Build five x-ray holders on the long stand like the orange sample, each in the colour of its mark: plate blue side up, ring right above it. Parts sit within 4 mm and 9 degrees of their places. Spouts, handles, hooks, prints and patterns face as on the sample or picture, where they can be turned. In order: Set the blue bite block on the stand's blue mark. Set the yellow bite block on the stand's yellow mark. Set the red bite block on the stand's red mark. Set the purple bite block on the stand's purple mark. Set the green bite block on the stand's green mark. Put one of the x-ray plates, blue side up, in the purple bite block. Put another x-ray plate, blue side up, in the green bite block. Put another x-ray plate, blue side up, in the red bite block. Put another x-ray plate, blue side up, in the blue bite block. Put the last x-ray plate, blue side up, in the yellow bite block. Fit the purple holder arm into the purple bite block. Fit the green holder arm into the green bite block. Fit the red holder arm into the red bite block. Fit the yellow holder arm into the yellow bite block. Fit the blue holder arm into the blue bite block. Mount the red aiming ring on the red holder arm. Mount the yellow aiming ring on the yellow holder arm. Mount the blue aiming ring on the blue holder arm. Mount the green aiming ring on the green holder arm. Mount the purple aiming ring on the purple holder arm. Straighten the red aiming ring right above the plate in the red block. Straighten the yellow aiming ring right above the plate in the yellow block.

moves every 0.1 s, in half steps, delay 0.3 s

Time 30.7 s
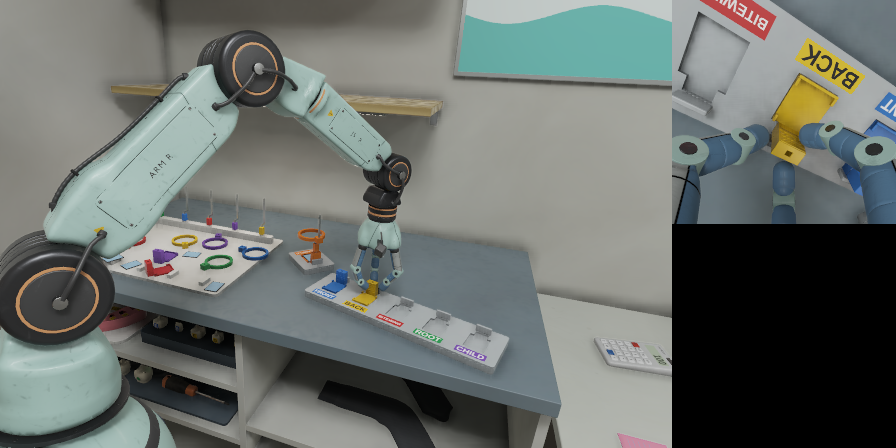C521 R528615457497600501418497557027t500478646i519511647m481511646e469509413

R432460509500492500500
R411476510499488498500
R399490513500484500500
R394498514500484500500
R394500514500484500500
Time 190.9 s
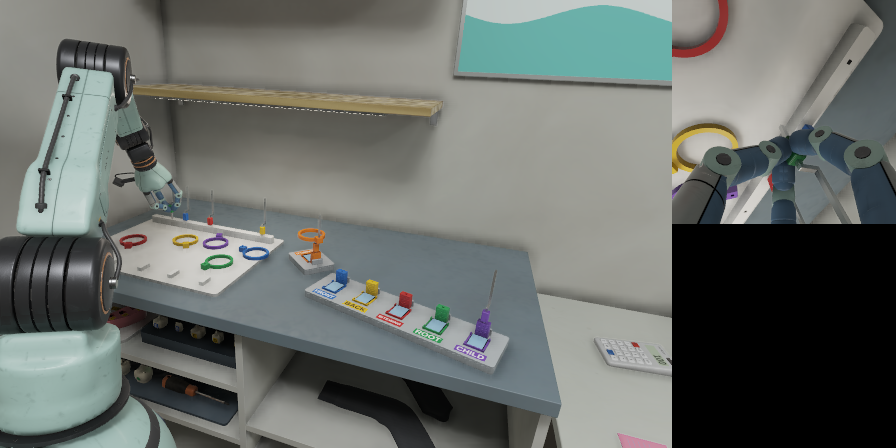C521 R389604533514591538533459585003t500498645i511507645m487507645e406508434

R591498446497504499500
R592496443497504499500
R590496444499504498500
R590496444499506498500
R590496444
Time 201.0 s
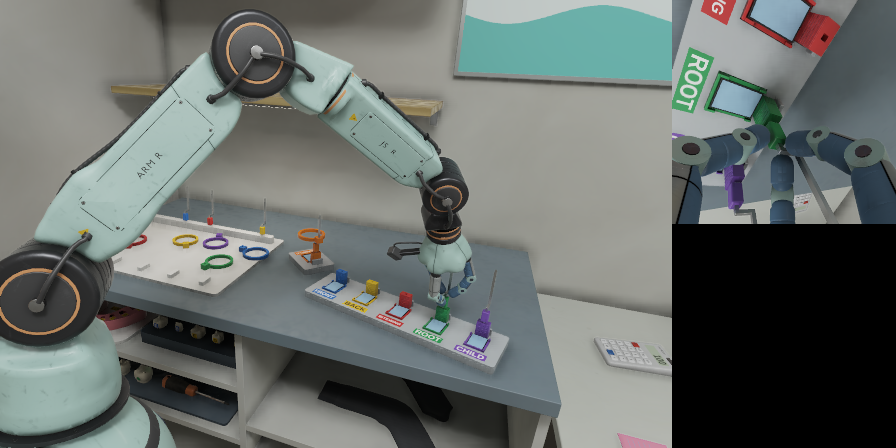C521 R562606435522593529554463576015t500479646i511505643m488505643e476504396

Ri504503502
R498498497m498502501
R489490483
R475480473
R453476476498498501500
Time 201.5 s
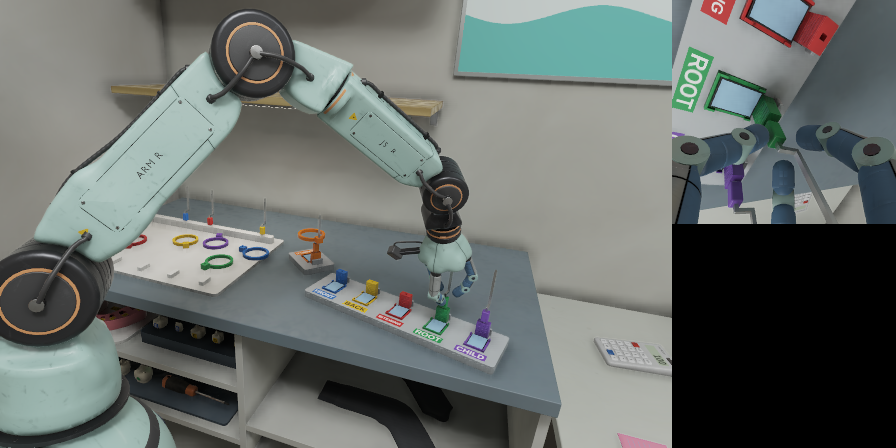C521 R562606435522593529554463576025t500478646i517510646m482510646e476504396

R430478488
R419486519498496501500
R416494547497496502500
R417500559497496502500
R416500562497496502500
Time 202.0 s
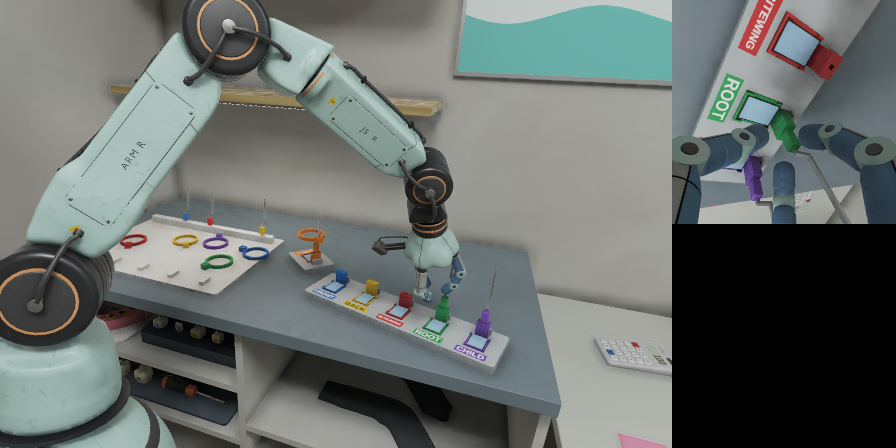C521 R552602430522593529553464576027t500478646i519511646m481511647e467497394

R413498561497494502500
R414498563
R414498563498496501500
R416498562498494504500
R416498562498494504500
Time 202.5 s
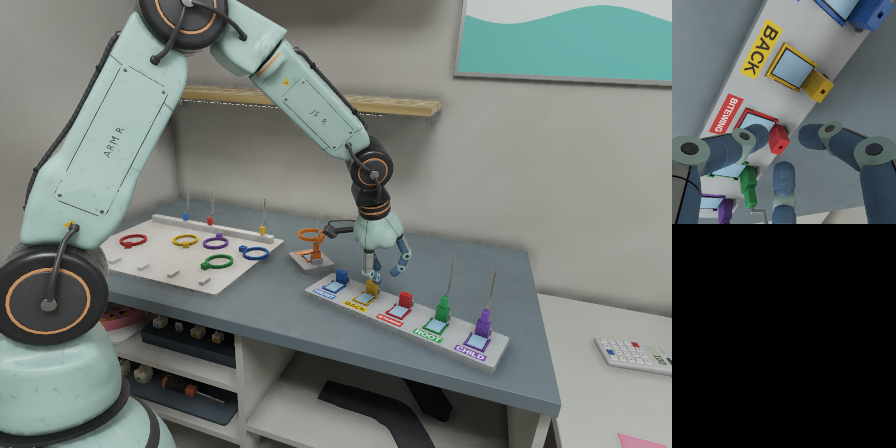C521 R526601446520594527550467580027t500478646i519511646m481511647e450490398

R416498562498496501500
R414498563498496501500
R414498563498494504500
R416498562
R416498562499496503500
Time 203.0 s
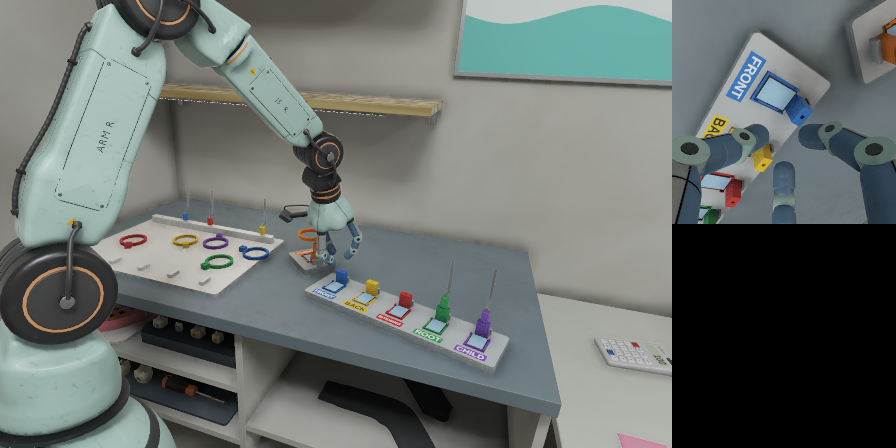C521 R502600463518595526547469582027t500478646i519511646m481511647e441488400

R416498562498494501500
R418500561498494501500
R418500561498496504500
R416498562498496504500
R415500560499496503500
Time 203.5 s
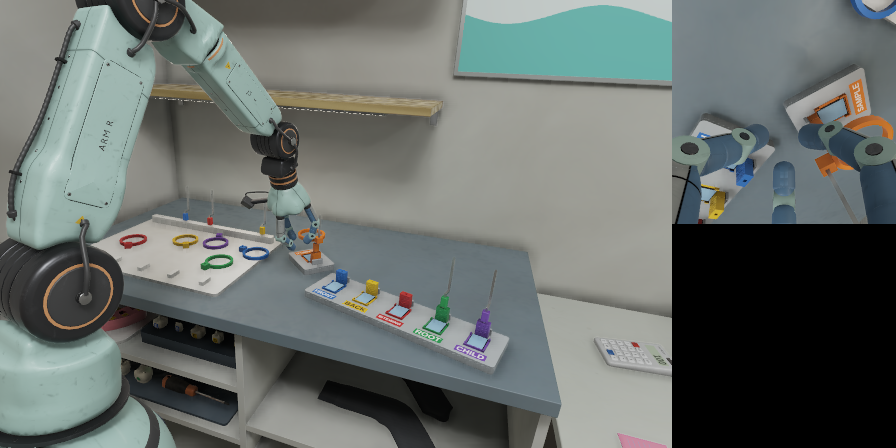C521 R478600480515596524544472585027t500478646i519511646m481511647e435489405

R417500559499494503500
R416500562
R416498562498496501500
R416498562498494501500
R414500563499494503500
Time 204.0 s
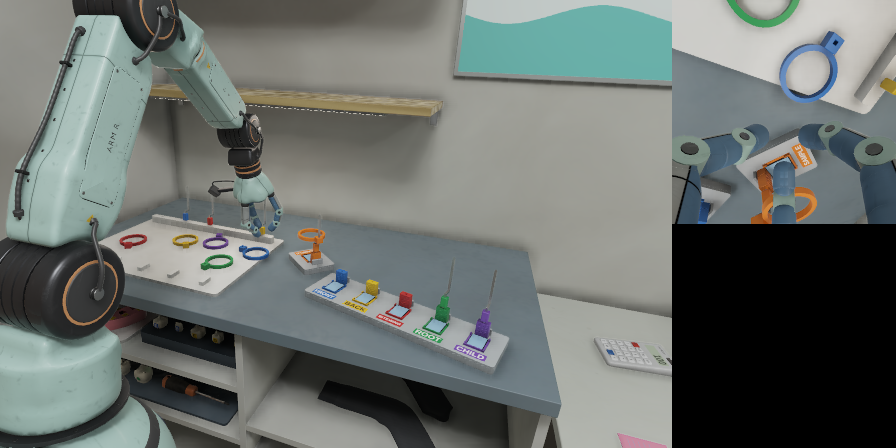C521 R455600497512597522541474588027t500478646i519511646m481511647e430492413

R418500561499496503500
R416500562499496503500
R416498562499496503500
R416500562499496503500
R420504564499494503500
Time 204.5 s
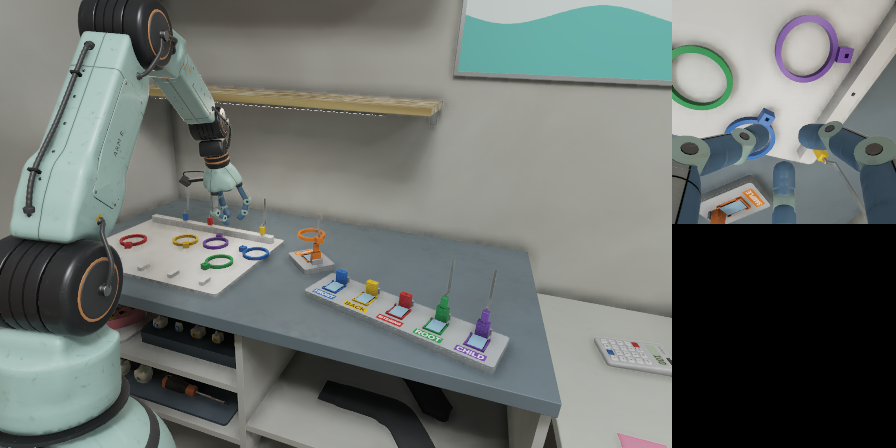C521 R431599514511597521538477590027t500478646i519511646m481511647e423499425

R430510565499494503500
R455524560
R483536554498498501500
R500536543
R506528532
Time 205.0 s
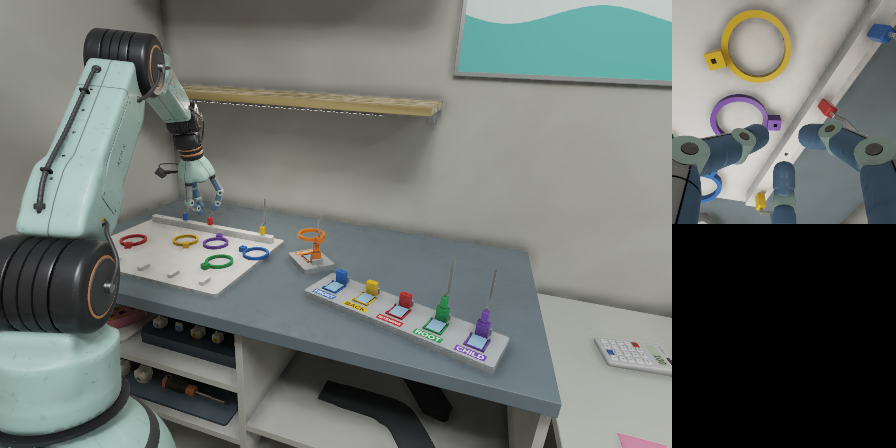C521 R410601531508598520534479592027t500478646i519511646m481511647e415513439

R504514517503500501500
hold
hold
hold
R504504507500498500500
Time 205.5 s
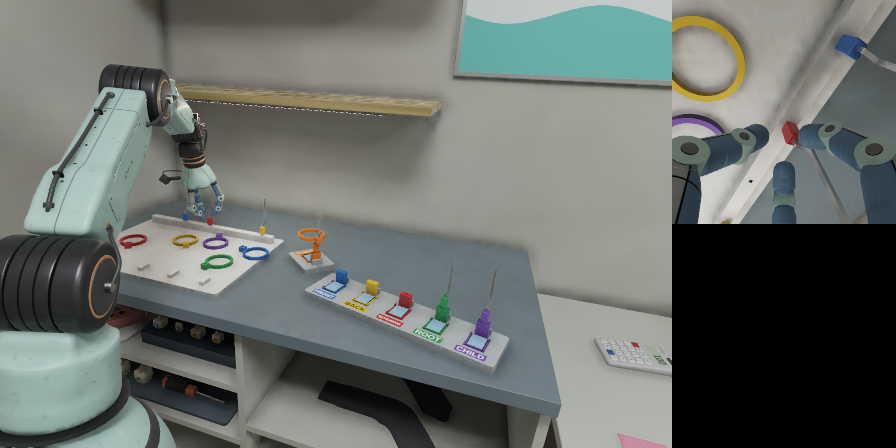C521 R410608540507598519534479592027t500478646i519511646m481511647e415522445

R507508515
R505516511500498500500
R502520503
R502520499
R500516500
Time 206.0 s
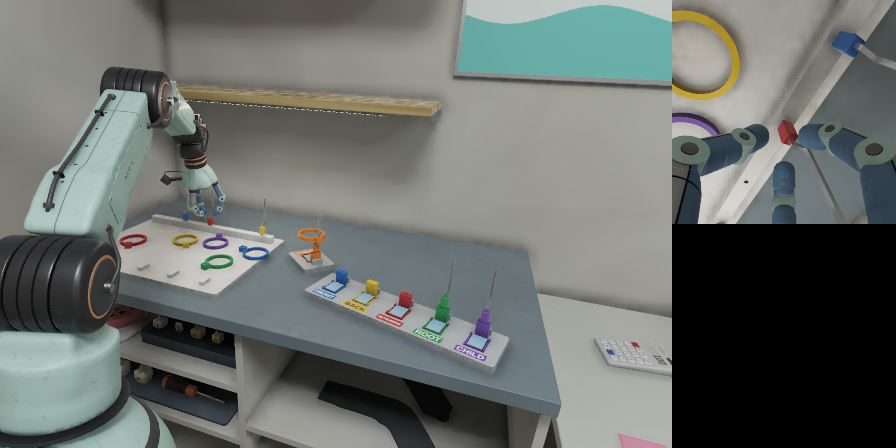C521 R410609542507598520533479592027t500478646i519511646m481511647e415524447

R500512500
R500508500
hold
hold
hold
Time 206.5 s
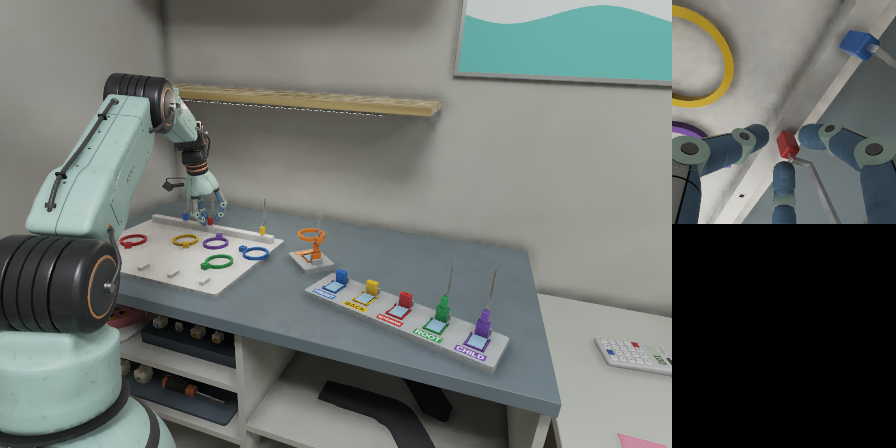C521 R411613542507598520532479592027t500478646i519511646m481511647e415525448

Rt500507502i492496499m508495499
Ri490495497m510494497
Rt500508500i490494496m510494496
Rt500509498i490494495m511494494
Ri489495494m513495493
Rm512496494
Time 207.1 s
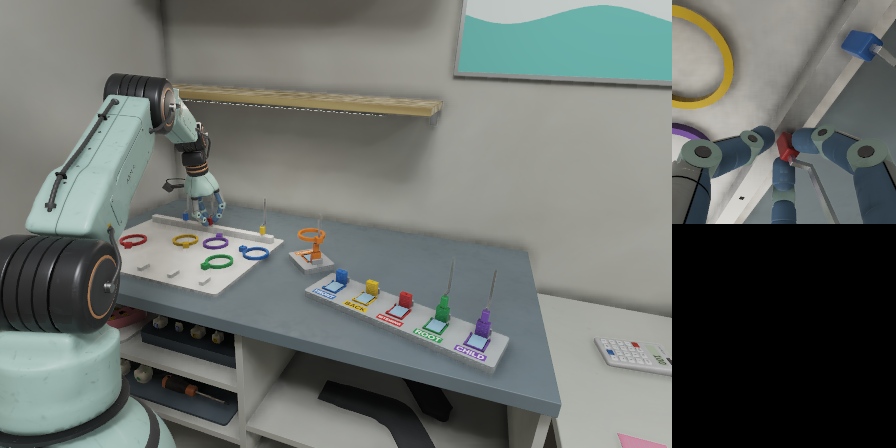C521 R411613542507598520532479592014t500484648i513507645m487507646e415525448

Rt500505499i489497495
Rt500507498
Rt500509497
Rt500510496
hold
hold
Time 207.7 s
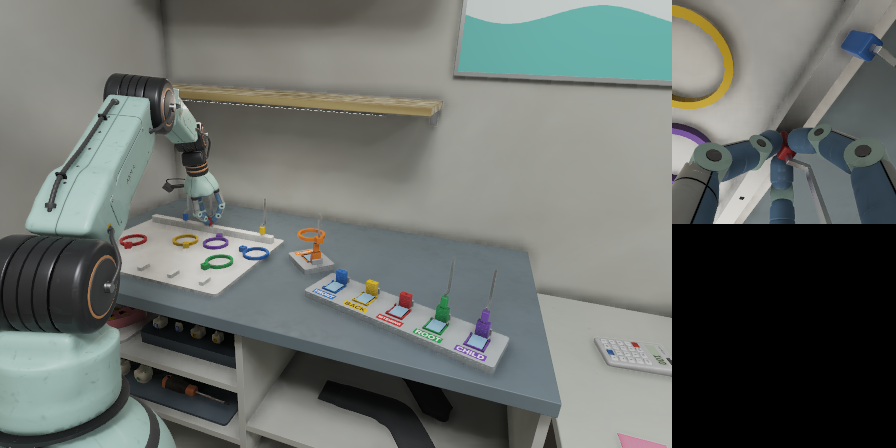C521 R411613542507598520532479592007t500491648i512505645m488505645e415525448

R500478500
R499456496
R494458466500502500500
R494472432
R515482414498504501500
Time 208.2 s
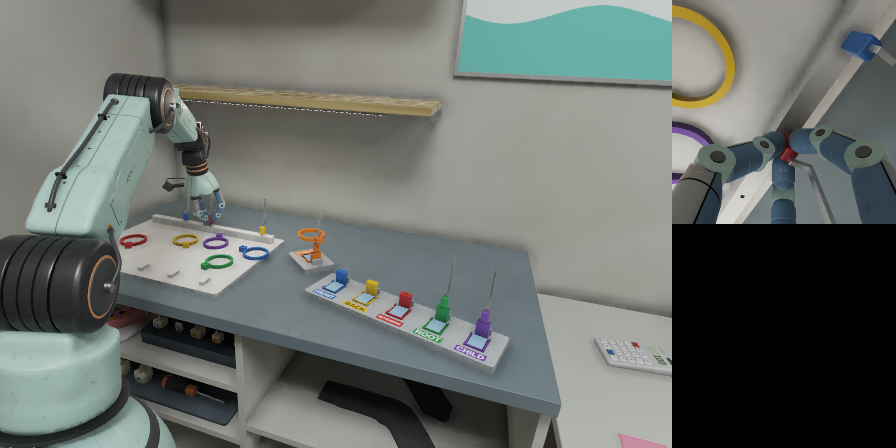C521 R411610542507598520532479592007t500492647i512507645m488506645e415523446

R541492409
R561496415498504501500
R572496420498506501500
R575494425498506501500
R581494426498506501500
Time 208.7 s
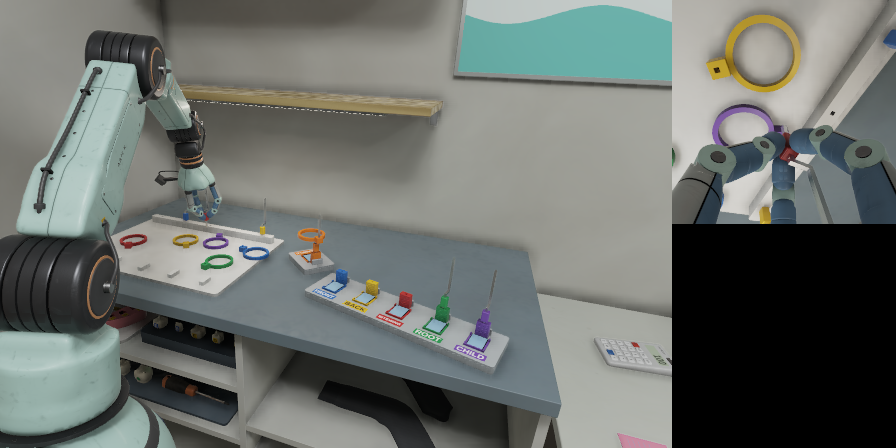C521 R414605524507598520535479591007t500492647i512507645m488506645e418507434

R582494428497506499500
R580496432497504499500
R581496433497504499500
R583494434498506501500
R586494434498506501500
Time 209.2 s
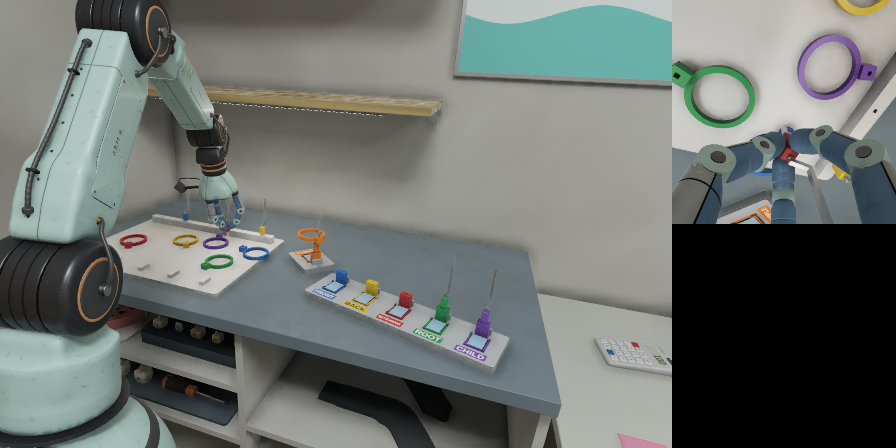C521 R436603503507598519540480589007t500492647i512507645m488506645e426495419

R586494434
R586494437497504499500
R587494439499506498500
R588496441499506498500
R589496442497506499500
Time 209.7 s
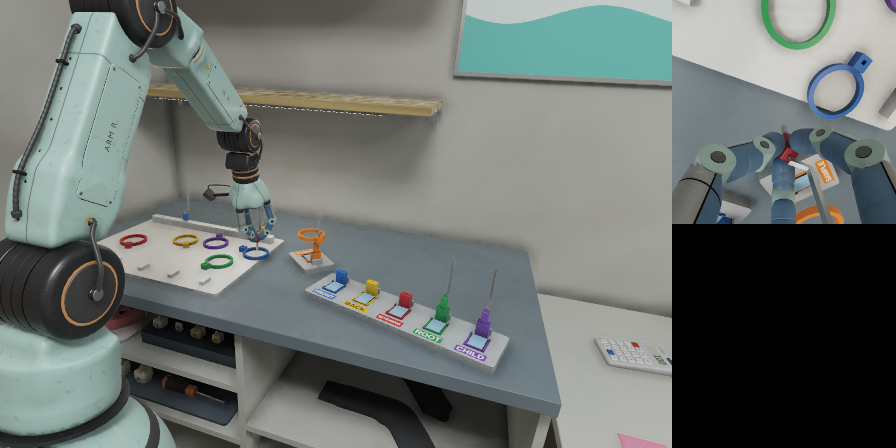C521 R461602483507598518544481588007t500492647i512507645m488506645e433489406

R589496442498506501500
R592496443498506501500
R590496444
R593496444499504498500
R593494449499506498500
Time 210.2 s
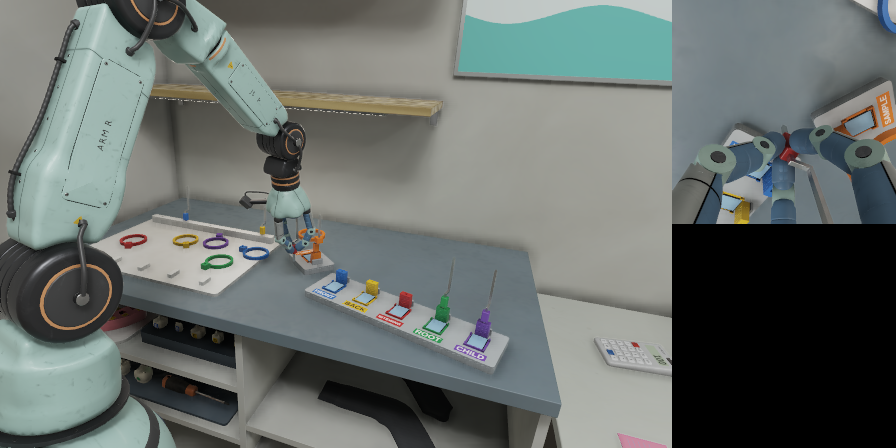C521 R486600467507598517549482585007t500492647i512507645m488506645e439488401

R593496449497506499500
R593496452499506498500
R595496452499506498500
R599496457500506500500
R597498466500504500500
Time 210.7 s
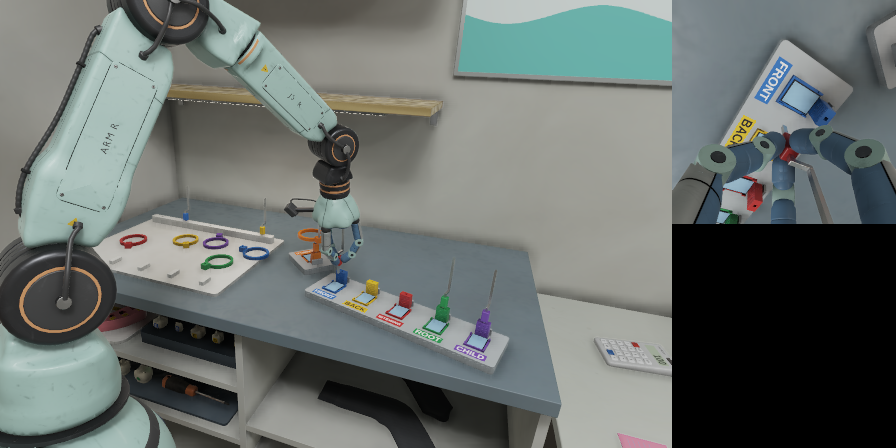C521 R512599452507598516553483583007t500492647i512507645m488506645e450491400

R588504481499504498500
R572512494
R551520505
R529524512
R514516510
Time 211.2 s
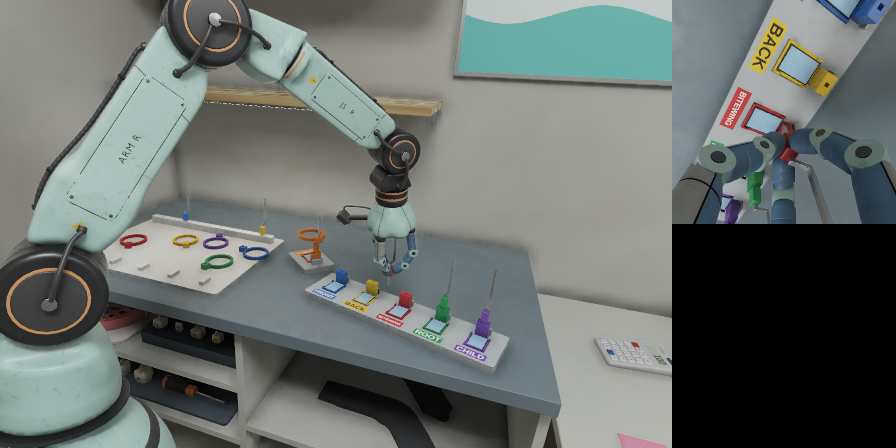C521 R538599443508599515556483581007t500492647i512507645m488506645e465499401

hold
hold
hold
R500502500495500503500
R501504502492500505500
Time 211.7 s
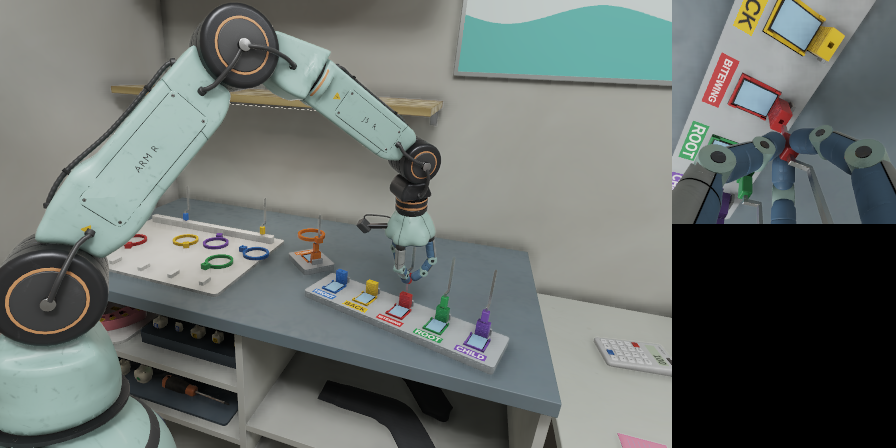C521 R544603445508599515556483581007t500492647i512507645m488506645e469502403

hold
hold
hold
hold
R500504500498498501500
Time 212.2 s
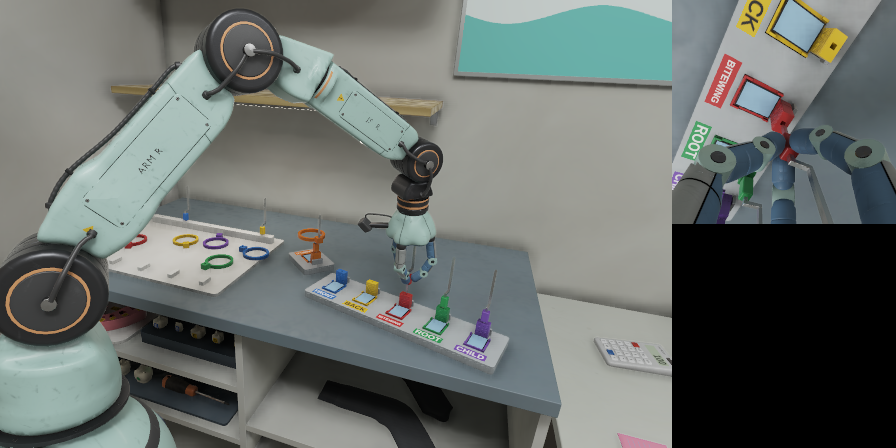C521 R544604445506599511557487581007t500492647i512507645m488506645e470503404

R498508501
R499510503500498500500
R500508500
R500506500
hold
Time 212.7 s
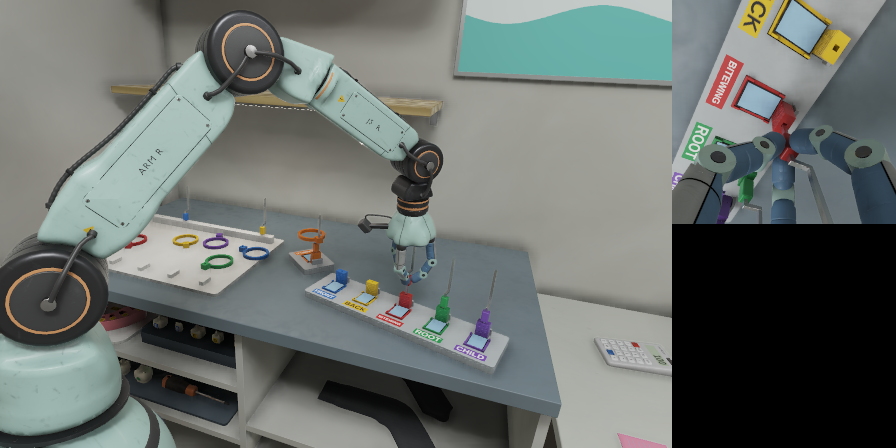C521 R544605445506599511556488582007t500492647i512507645m488506645e470504404

hold
hold
R500508500
R501510502
hold
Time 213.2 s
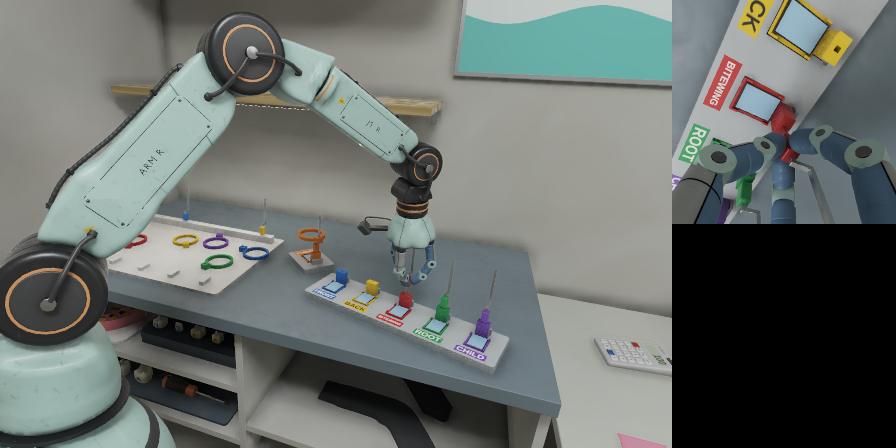C521 R544605445506599511555488582006t500493647i512507645m488506645e470504404

hold
hold
R500502500t500499500i493497497m507497497
R500500500t500499500i499499500m501499500
R501498502t500499500i501501500m499501500
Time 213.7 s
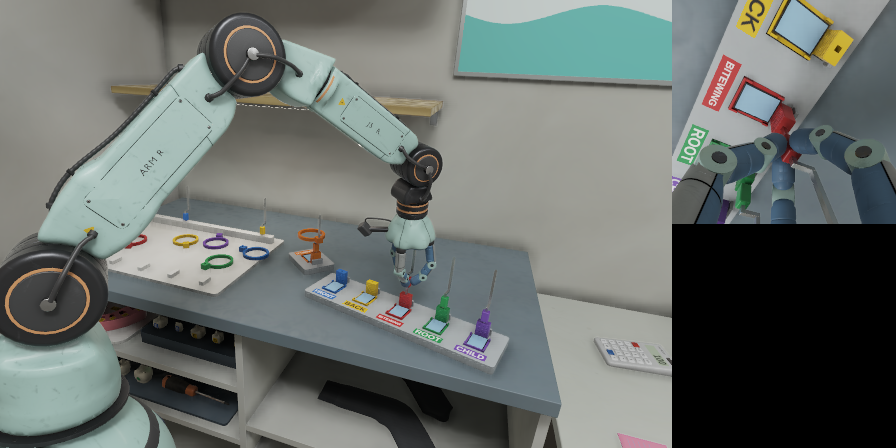C521 R544606445506599511555488582006t500494647i512507645m488506645e471505404

R501496502t500497500i503503500m497503500
R500494500t500492500i505504500m495504500
R500490500t500490499i506504500m494505500
R501490502i503502501m497502501
R502490503t500497500i499499501m501500501
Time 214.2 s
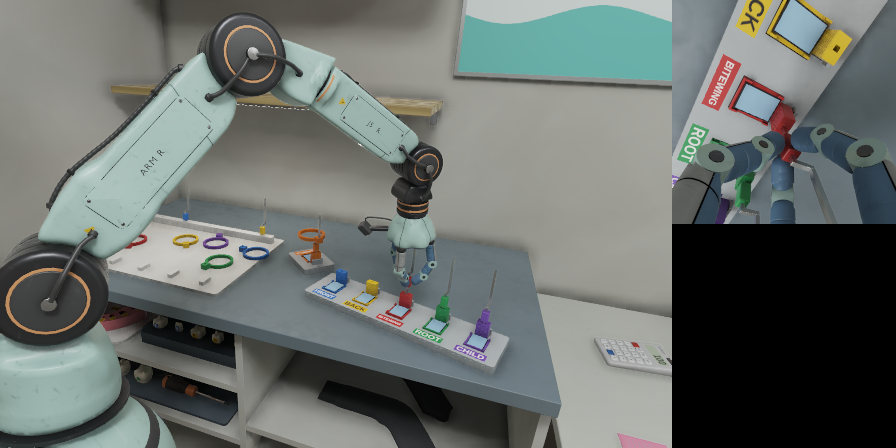C521 R544605445506599511555488582012t500491647i515508645m486507645e470504404

R502494503i497498501m503498501
hold
Rm501499500
Ri499500500
Rt500499500i495498501m505497501
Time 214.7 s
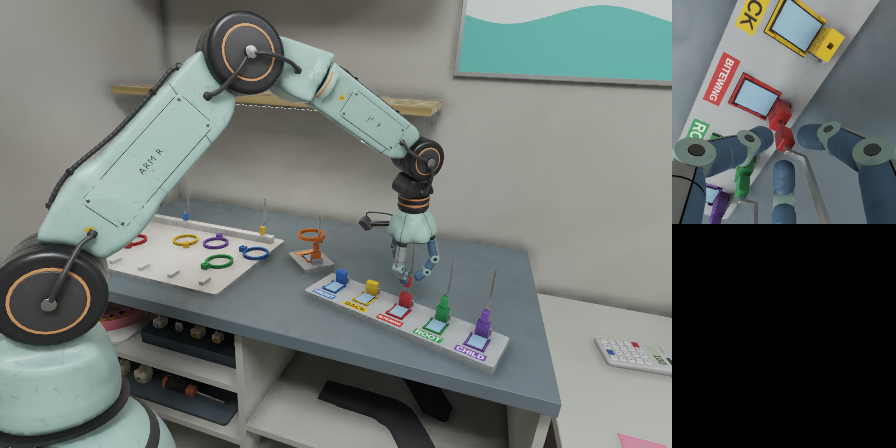C521 R544603446506599511555488582021t500482647i517509647m484509646e470504404

Ri490495496m509495496
Ri489494495m510494495
Ri489494494m511494494
Ri490494494m511495494
Ri489496494m511497494
hold
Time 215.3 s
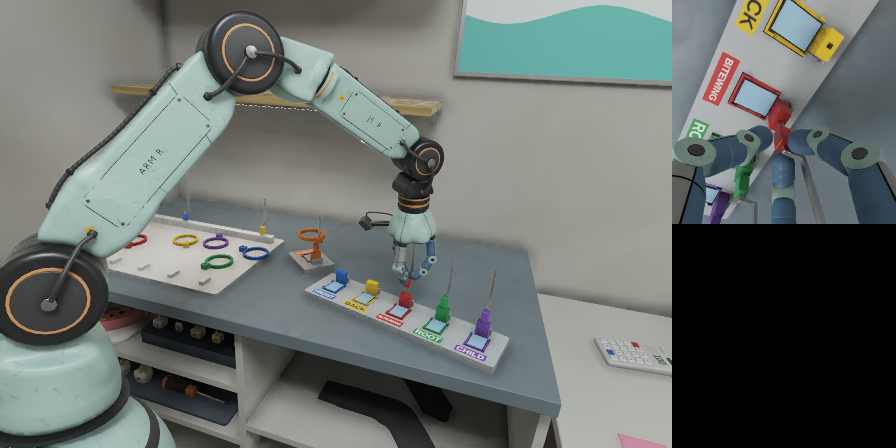C521 R544603446506599511555488582010t500481647i509505645m490505644e470504404

hold
hold
Ri488499494
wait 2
R500504500500502500500
R501508502
R501514502500502500500
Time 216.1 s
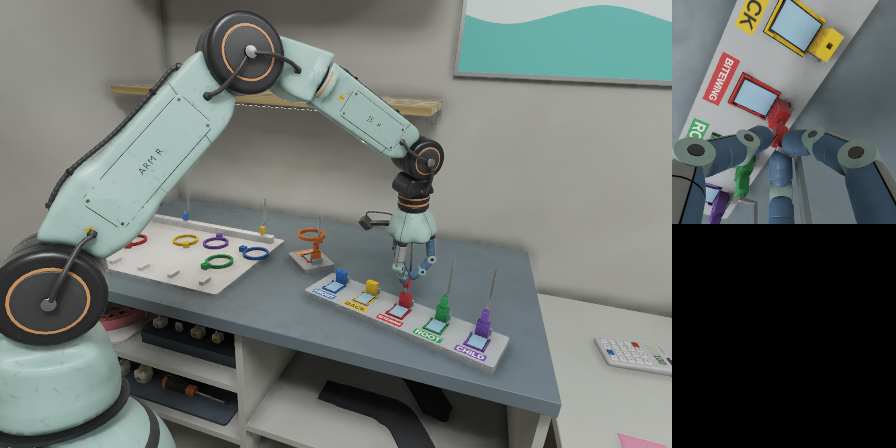C521 R544603446506599511555488582008t500481647i509502644m491502644e470504404

R503522501
R501530502
R500536500
R500530500
R500522500
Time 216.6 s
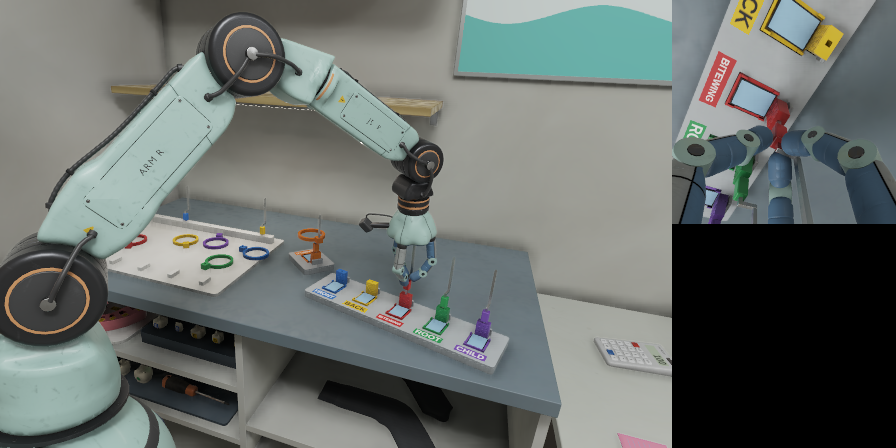C521 R545605446507599511557487581008t500481647i509502643m490502643e471505405

R499520498
R499520498i493499497m507499497
hold
hold
R499510498i496499499m504499499
R500502500i500500501m500500501
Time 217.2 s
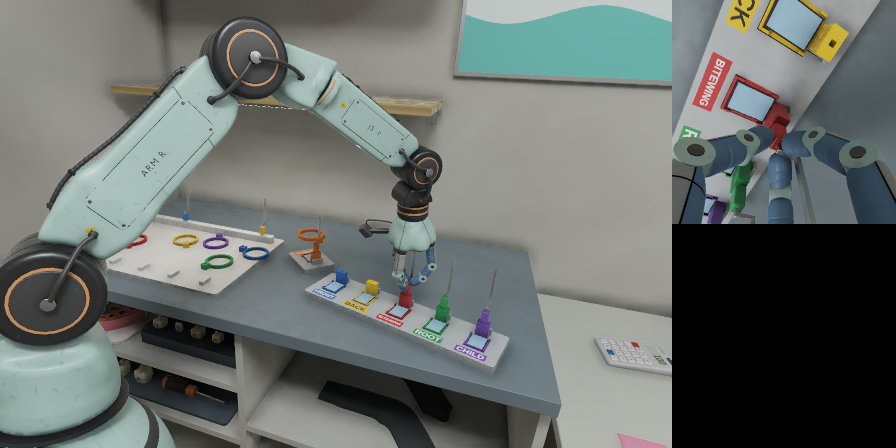C521 R545607446507599512557486581009t500481647i509502642m490502642e472506405

R500498500t500498500i502501500m498501500
R500496500t500495500i504502500m496502500
R500496500t500496500
R501496502t500498500i505504502m495504502
Ri506505503m495505503
Rt500501500i505505503m496505503
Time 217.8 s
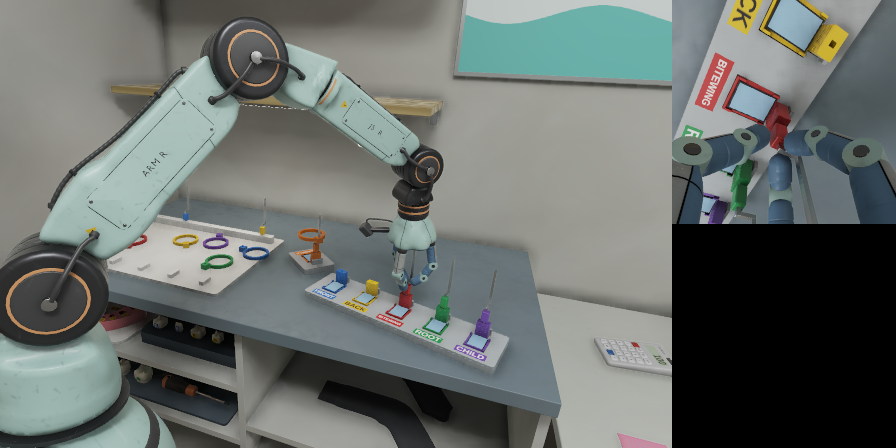C521 R545606446506599511557487581015t500477647i512504643m487504643e471505405

Ri504504502m497504502
hold
R498498497
R489490483
R476482470i501501500m499501500
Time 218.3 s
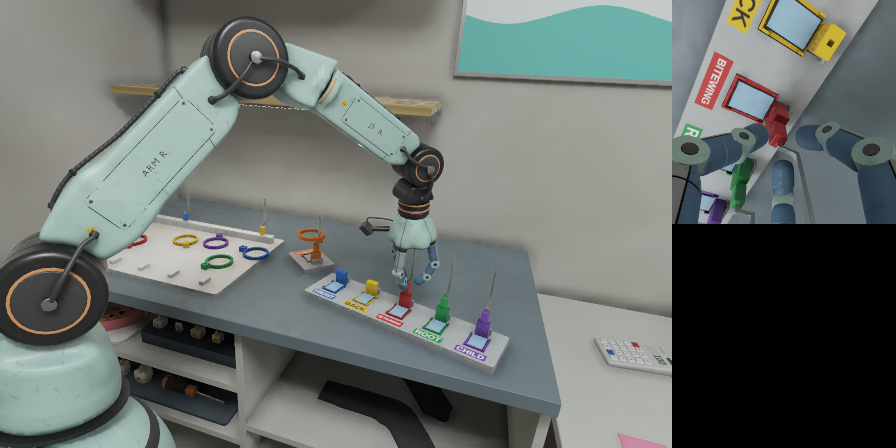C521 R545606447506599511557487582025t500478647i517510646m482510646e471505405

R450478468500498500500
R429480475500496500500
R413488499500494500500
R408496524500494500500
R407500544502494499500
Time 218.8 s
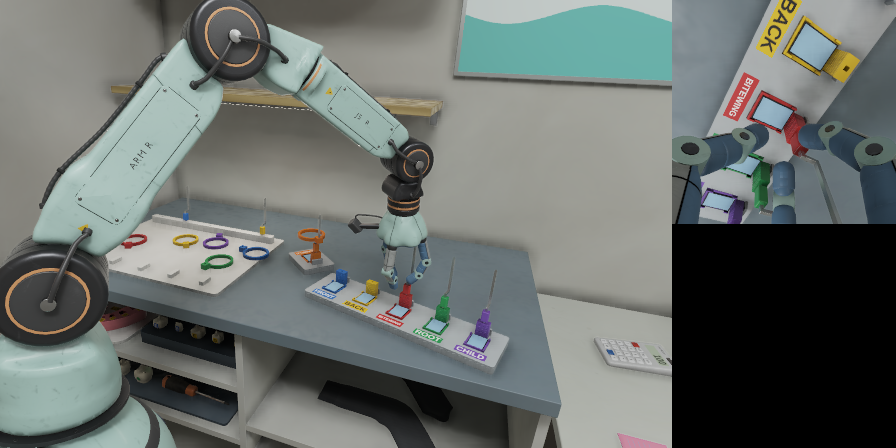C521 R537602441506599511556487582027t500478647i519511646m481511646e466500402

R410502552503494501500
R412504555501492502500
R414502558503492501500
R415502560503494501500
R416502562502494499500
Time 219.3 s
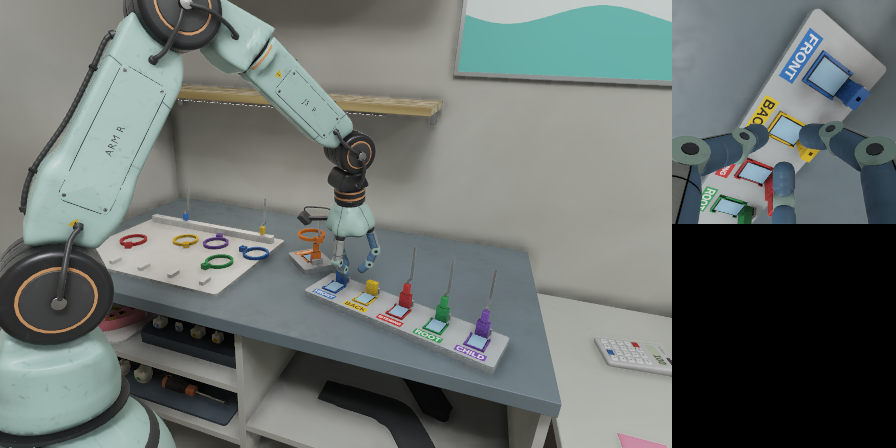C521 R509602451506599513550486585027t500478647i519511646m481511646e448490401

R421502566502494499500
R422502567503492501500
R423504569503492501500
R427504571503494501500
R429502575503494501500
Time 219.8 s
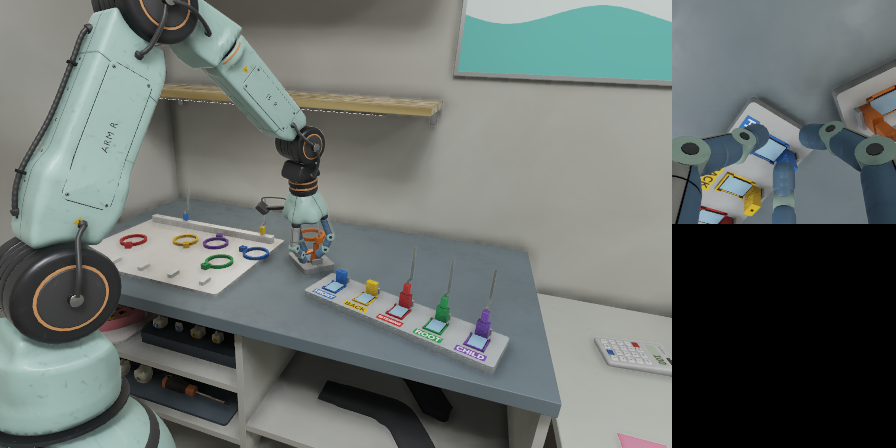C521 R489602467507599515545484588027t500478647i519511646m481511646e441489403

R430502576502492499500
R431504578502492499500
R435504580504494499500
R439502583504494499500
R442502583503492501500
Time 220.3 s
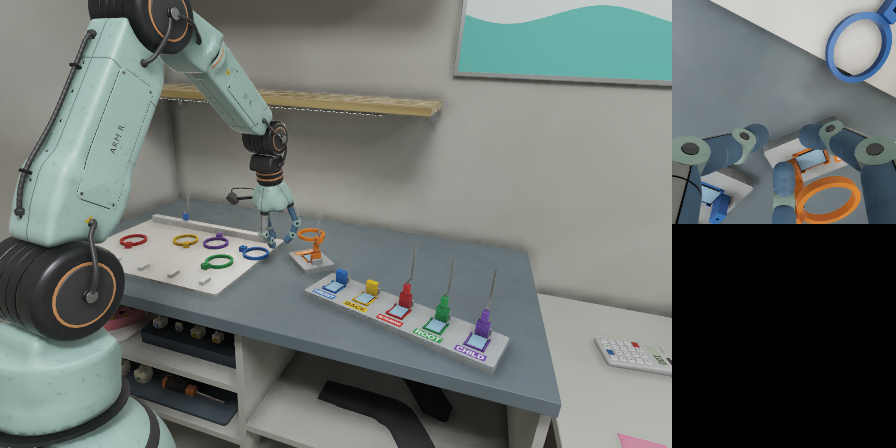C521 R466603489507598516538482591027t500478647i519511646m481511646e436493413

R450504585503492501500
R461508587503494498500
R477512582502496499500
R493516569503496501500
R503516553
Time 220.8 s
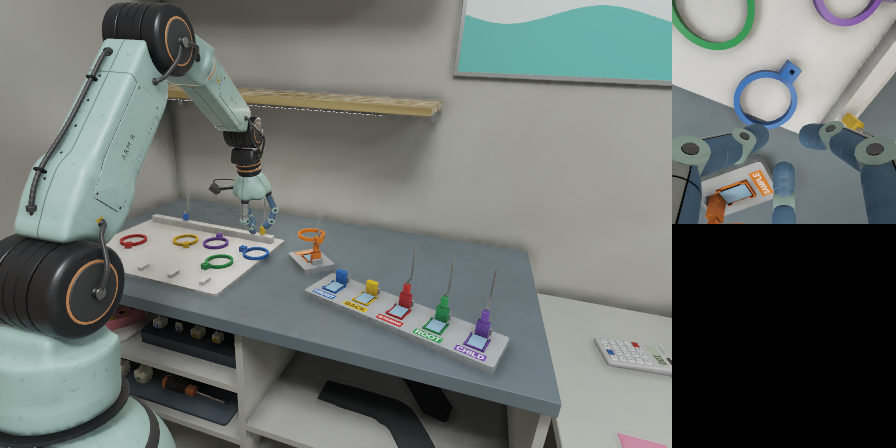C521 R452604513507598519533480592027t500478647i519511646m481511646e432502426

R508514538
R505508518
R502502506
hold
hold
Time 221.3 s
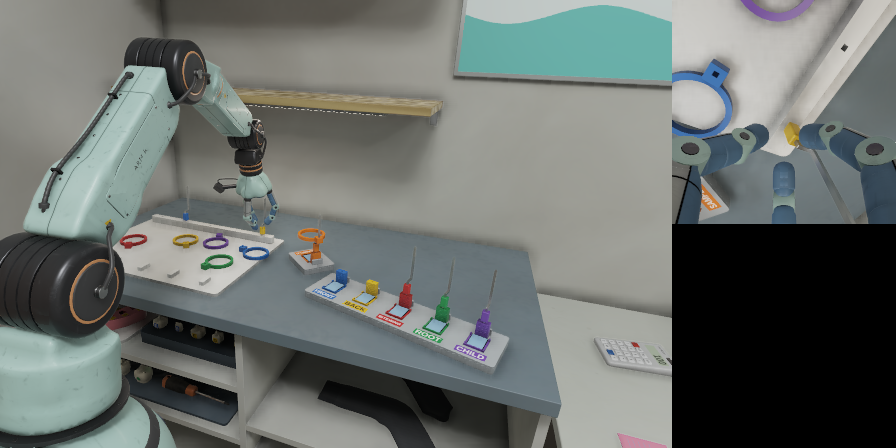C521 R451608526506598520531479593027t500478647i519511646m481511646e433511436

R504504507500502500500
R507508515500504500500
R506514513
R503518505
R500520500
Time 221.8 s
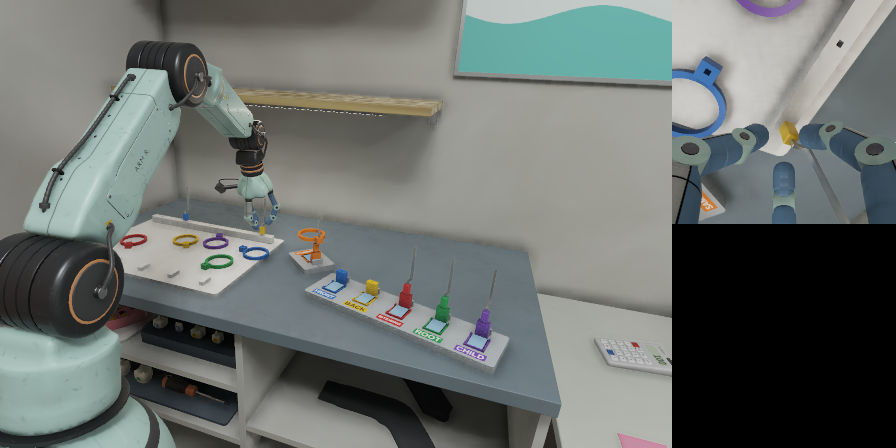C521 R452608527506598520532479592027t500478647i519511646m481511646e434512437

R499516498
R500512500
R500508500
R500504500
hold
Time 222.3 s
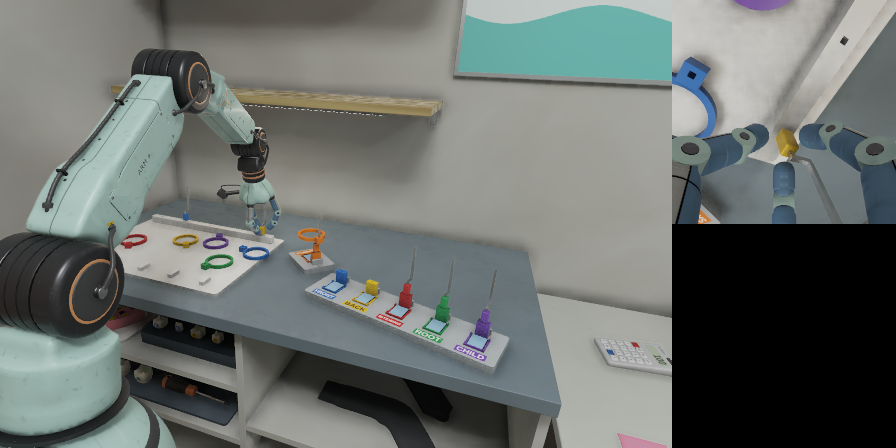C521 R452613528507598520533479592027t500478647i519511646m481511646e434515439

hold
Rt500507501i493496499m507496499
Ri491495497m509495497
Rt500509501i490494497m510494497
Rt500509499i490494496m510494496
Ri490495496m510495496
Ri490497495m510497495
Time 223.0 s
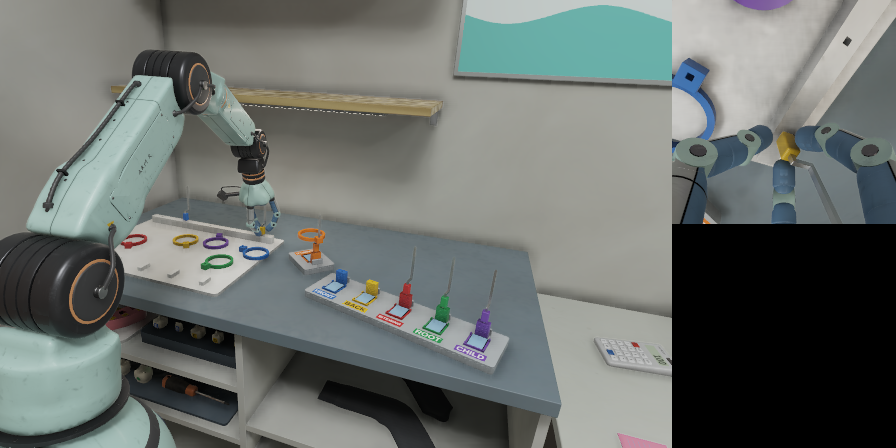C521 R452613528507598520533479592015t500484648i513507645m487507645e434515439

Rt500506497
Rt500508496
Rt500510495
Rt500511495
hold
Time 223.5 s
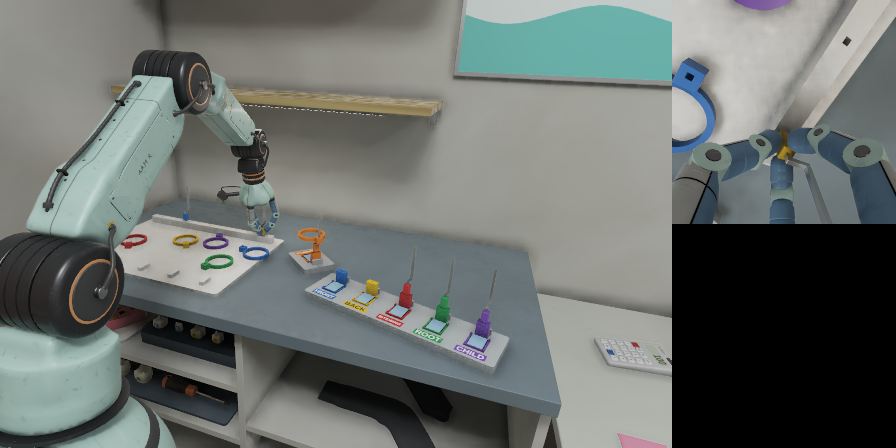C521 R452613528507598520533479592008t500490647i512505645m488505645e434515439

hold
R500478500t500499500
R499458496
R493458467500502500500t500499500
R491470434500504500500t500501499
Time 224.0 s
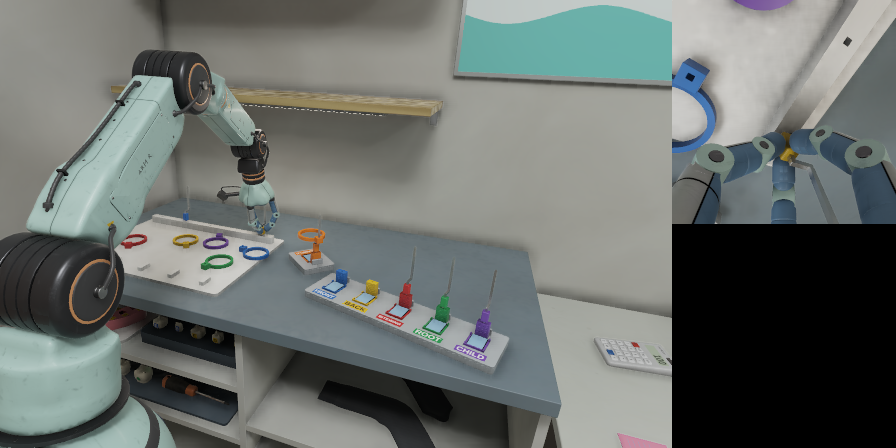C521 R452613528507598520533479592007t500493647i512507645m488507645e434514438

R508480414498506501500t500504498
R529488405498506501500t500506498
R546492406498508501500
R554494407498508501500
R560494413497508502500t500501499
